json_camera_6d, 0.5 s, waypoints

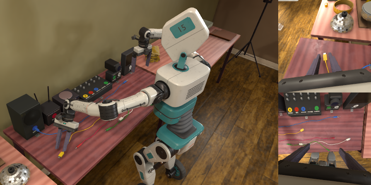R 8 -177 1661, -11 78 61, 72 -36 59, 128. L -444 315 1343, -26 96 11, -95 -27 18, 35. Base. Camera 1180, 11 -78 -61
{"right": {"position": [0.008, -0.177, 1.661], "rotation": [-0.682, -0.509, 0.524, 0.723, -0.361, 0.589], "gripper": 0.128}, "left": {"position": [-0.444, 0.315, 1.343], "rotation": [-0.200, 0.061, -0.978, -0.946, -0.272, 0.177], "gripper": 0.035}, "base": [0.000, 0.000, 0.000]}

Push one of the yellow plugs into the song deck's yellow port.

{"right": {"position": [0.008, -0.177, 1.660], "rotation": [-0.682, -0.509, 0.524, 0.723, -0.362, 0.589], "gripper": 0.128}, "left": {"position": [-0.448, 0.342, 1.365], "rotation": [-0.201, 0.061, -0.978, -0.946, -0.272, 0.178], "gripper": 0.027}, "base": [0.000, 0.000, 0.000]}
